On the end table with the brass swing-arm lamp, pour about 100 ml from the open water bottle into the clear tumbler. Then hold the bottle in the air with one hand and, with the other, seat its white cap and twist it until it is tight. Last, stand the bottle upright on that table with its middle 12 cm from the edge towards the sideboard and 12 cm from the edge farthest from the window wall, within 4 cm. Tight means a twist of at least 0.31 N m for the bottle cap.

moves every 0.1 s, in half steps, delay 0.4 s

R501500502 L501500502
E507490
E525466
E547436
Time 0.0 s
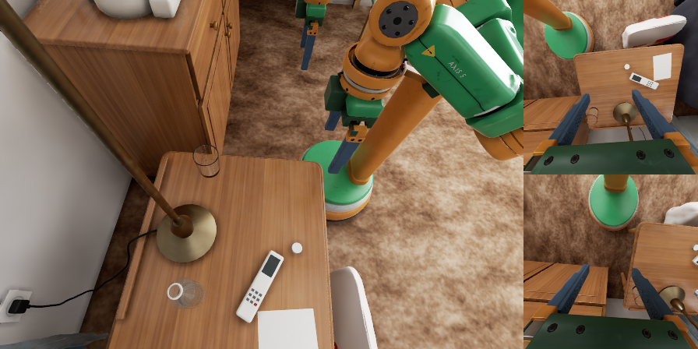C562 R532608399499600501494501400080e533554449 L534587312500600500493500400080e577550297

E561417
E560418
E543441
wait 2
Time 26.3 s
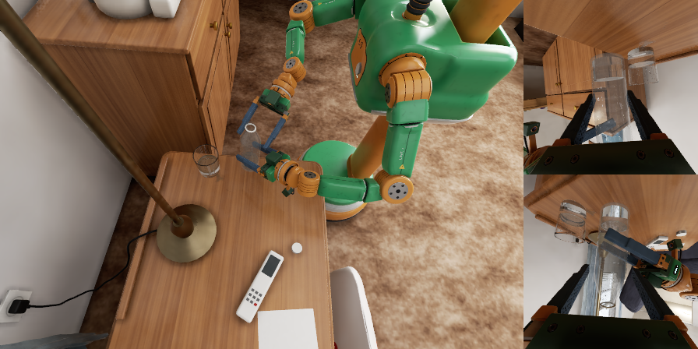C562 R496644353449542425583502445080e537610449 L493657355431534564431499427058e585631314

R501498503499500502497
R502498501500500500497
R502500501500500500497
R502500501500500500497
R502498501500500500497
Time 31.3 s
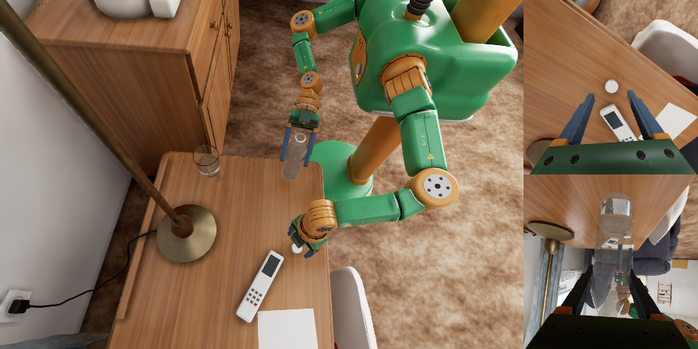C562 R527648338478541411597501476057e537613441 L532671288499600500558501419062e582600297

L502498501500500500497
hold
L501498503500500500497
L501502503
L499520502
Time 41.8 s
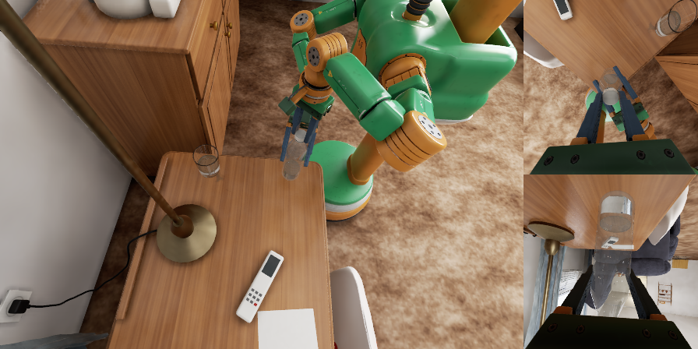C562 R527648339478541412597501476057e537613441 L530624346499600500434500575030e559572305

L503500502498538499500
L503500502498532499500
R502500501501498503497 L502502501499528497500
R502500501 L502502501499524497500
L502500501500516500500
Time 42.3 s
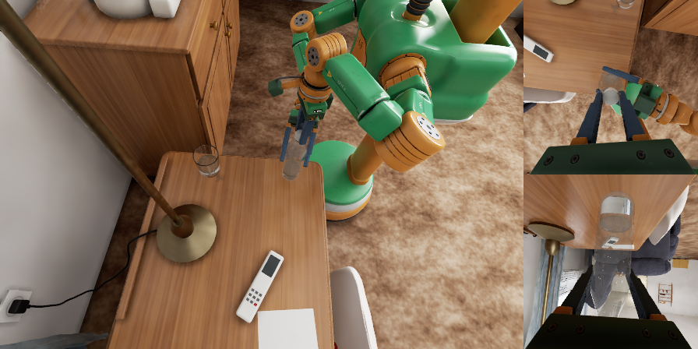C562 R527648338477541412597500476057e537613441 L530624346499600499488500599030e559572305

L503500502500512500500
R503498502 L503500502498512499500
R502500501500500500500 L502500501500496500500
hold
hold
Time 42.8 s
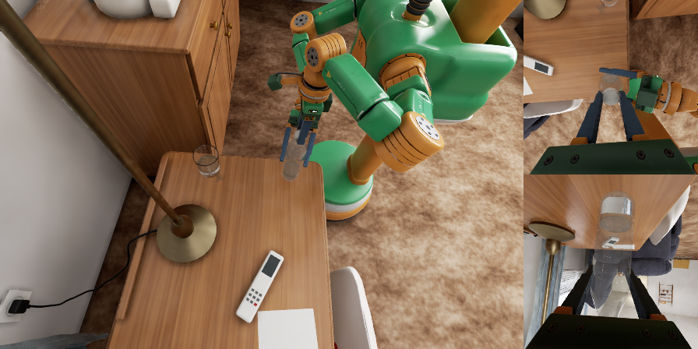C562 R527648338477541412597501475057e538614441 L530625346500600500506500600030e558573305

hold
R501498503500500500497 L501498503
L502498501500498500521
hold
L502500501
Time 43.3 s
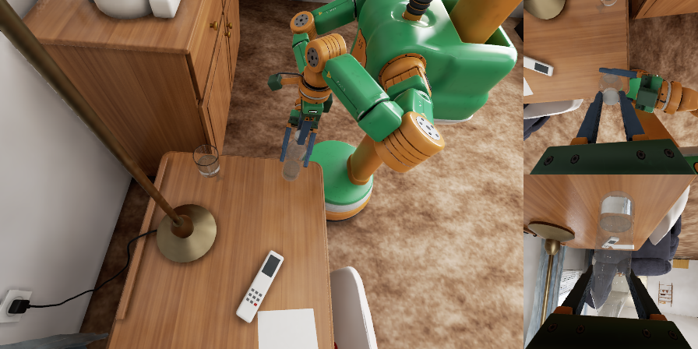C562 R527648338477541412597501476057e538614441 L530625346500600500507500600030e559573305

hold
L501488503
L499468502
L480460502499500502500
L448470503
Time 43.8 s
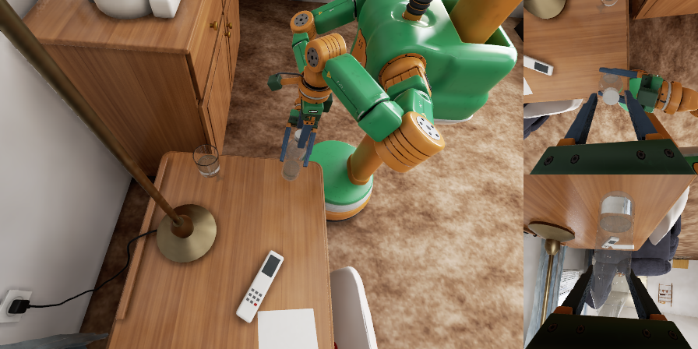C562 R527648339477541412597501476057e537613441 L530625346500600500506500600051e559573305

R500504493 L421482505
R497512475 L405492504
R497520463 L402494502498500503500
R496526457 L405496502
R498528466 L418496503498500503500
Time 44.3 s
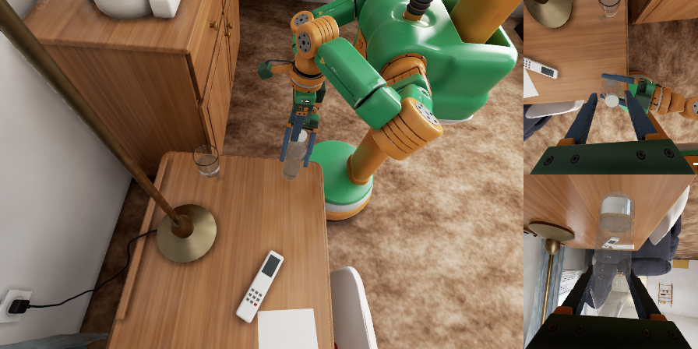C562 R527648338477541412597501475057e538613441 L525618346500600500506500600051e556569308

R500530481 L437496503
R501524494 L460498503
L483500501
L497500501498500503500
hold
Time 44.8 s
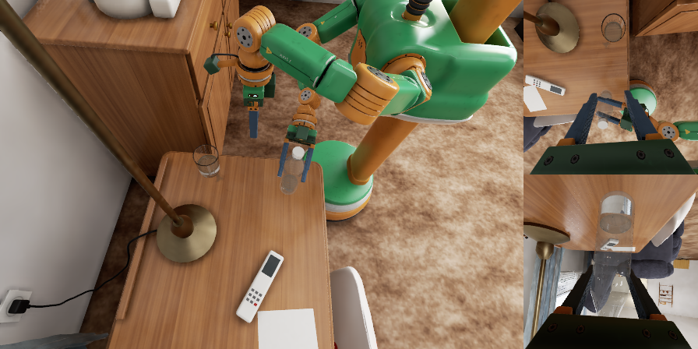C562 R526655329477541412597501476057e540617432 L499616348502600500506499600051e543565322

hold
R502502501
R502506501
R502508501 L502498501
R501510503
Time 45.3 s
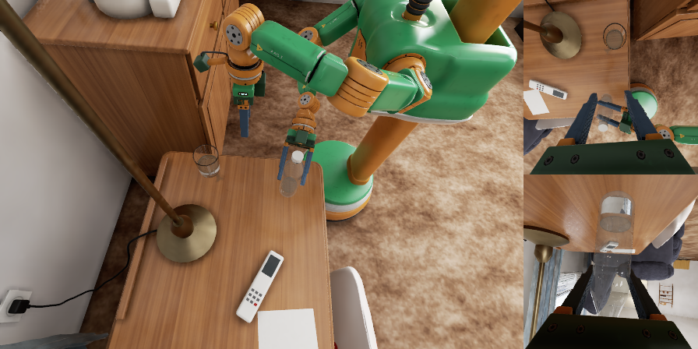C562 R526657328477541412597501476057e542619430 L495616348500600500506500600051e540565326

R501510503
R502500501
hold
hold
hold
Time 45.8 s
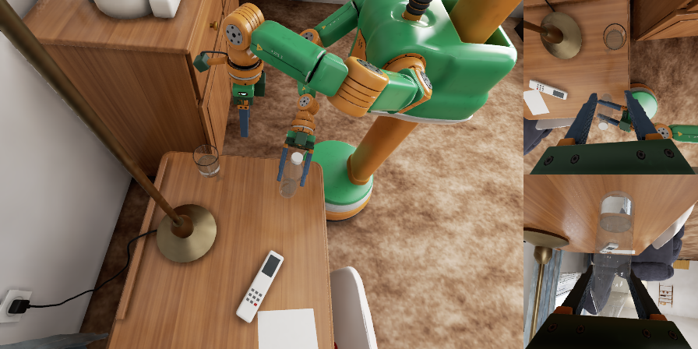C562 R526659328477541411597501476057e543620430 L495616348500600500506500600051e540565326

hold
hold
R501498503500500500524
hold
hold
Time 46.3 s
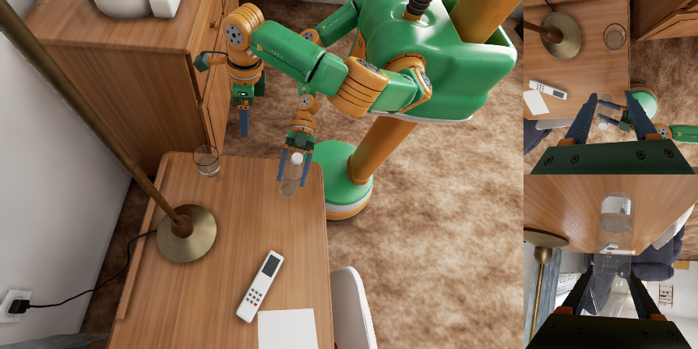C562 R526659328477541412597501476057e543620430 L495616348500600500506500600051e540565326

R502500501
hold
R504496512
R508490529
R512484545
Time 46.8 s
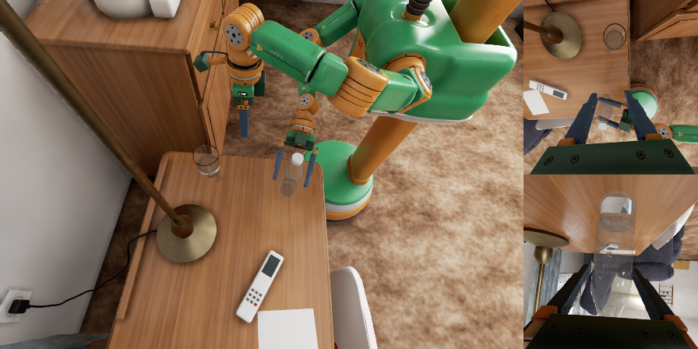C562 R526659328477541412597501476080e543620430 L495616348500600500506500600051e540565326

R515480559
R518480565
R516480564
R514482556
R511486542
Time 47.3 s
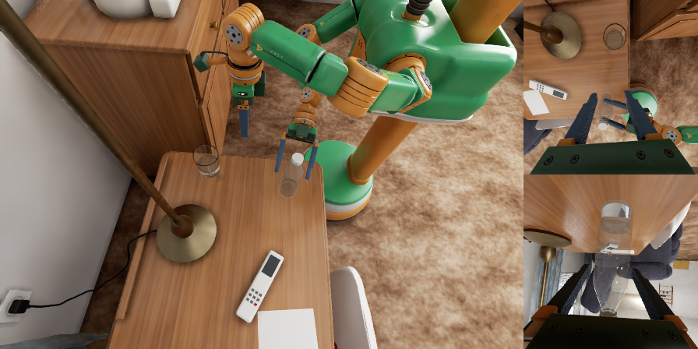C562 R527657335477541412597501475080e541620436 L495616348500600500506500600051e540565326

R507492526
R505496510
hold
hold
hold
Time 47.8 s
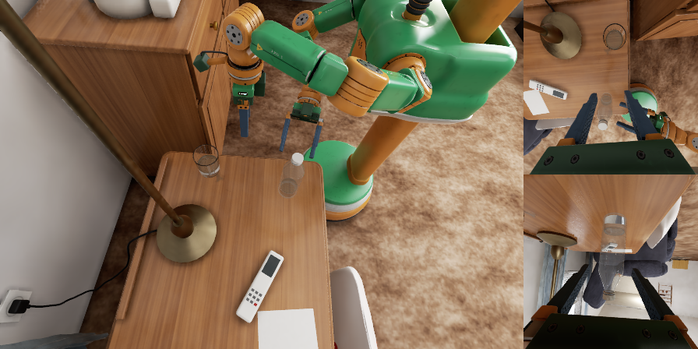C562 R531652350477541412597501475080e541619452 L495616348500600500506500600051e540565326

hold
hold
hold
hold
hold
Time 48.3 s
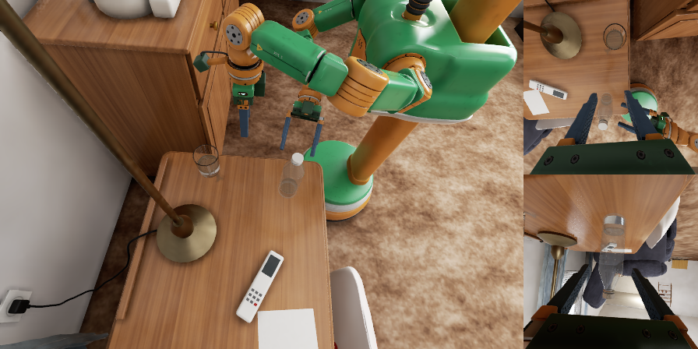C562 R531652350477541412597501475080e541618453 L495616348500600500506500600051e540565326

hold
hold
hold
hold
hold
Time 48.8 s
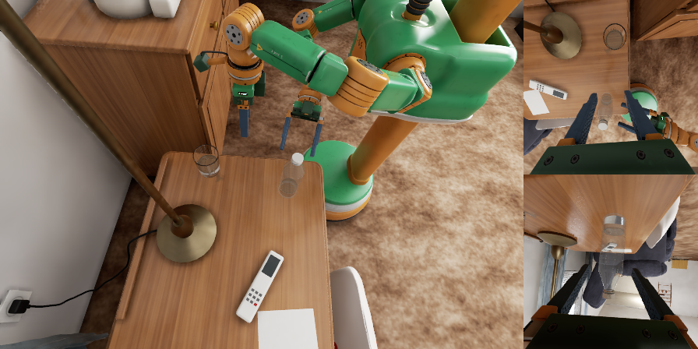C562 R531652350477541412597501475080e541618453 L495616348500600500506500600051e540565326

hold
hold
hold
hold
hold
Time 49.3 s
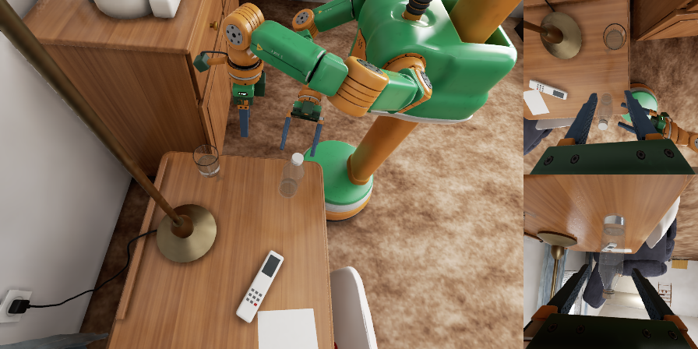C562 R531652350477541412597501475080e541618453 L495616348500600500506500600051e540565326

done
